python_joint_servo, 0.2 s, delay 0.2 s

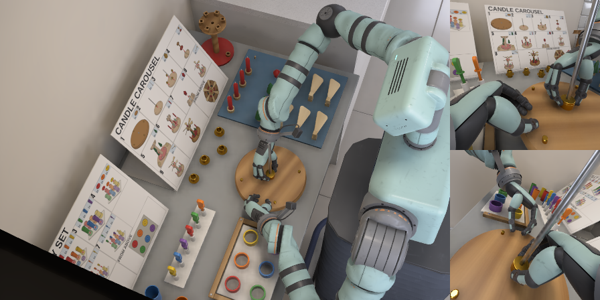R joints 66 44 -88 102 94 -35 15, 364 -9 840, -33 14 -94, 43 90 -2, 20, tips 13 23 104, 18 55 105, 4 56 105. L joints 5 40 -39 122 33 -45 81, 359 78 840, 1 -70 -72, -100 0 -1, 17, tips 13 -25 105, 18 -54 105, 3 -54 106. Torso joints 287. Base. Camera 106 699 2453, 22 -41 -89, -93 -35 -8
right.servo_j([1.150, 0.763, -1.528, 1.782, 1.638, -0.604, 0.267])
right.gripper.move(0.020)
right.move_thumb(0.013, 0.023, 0.104)
right.move_index(0.018, 0.055, 0.105)
right.move_middle(0.004, 0.056, 0.105)
left.servo_j([0.095, 0.701, -0.676, 2.126, 0.573, -0.794, 1.422])
left.gripper.move(0.017)
left.move_thumb(0.013, -0.025, 0.105)
left.move_index(0.018, -0.054, 0.105)
left.move_middle(0.003, -0.054, 0.106)
torso.move(0.287)
base.move(0.000, 0.000, 0.000)

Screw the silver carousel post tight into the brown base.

right.servo_j([0.690, 0.689, -1.159, 2.064, 0.703, -1.174, 1.586])
right.gripper.move(0.005)
right.move_thumb(0.014, 0.036, 0.101)
right.move_index(0.017, 0.047, 0.102)
right.move_middle(0.004, 0.053, 0.104)
left.servo_j([0.095, 0.698, -0.682, 2.112, 0.572, -0.788, 1.417])
left.gripper.move(0.020)
left.move_index(0.018, -0.053, 0.106)
left.move_middle(0.002, -0.060, 0.109)
